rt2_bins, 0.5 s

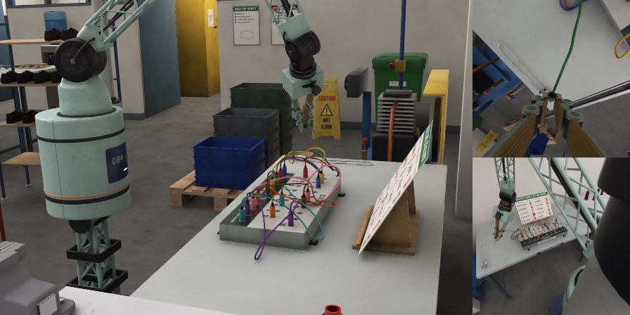R 686 381 198, -13 52 -84, -74 -62 -27, 14. Base. Camera 1191 -1620 633, -35 90 -26, 94 35 -4

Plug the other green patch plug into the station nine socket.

0 139 34 137 76 80 156 244 128 128 128
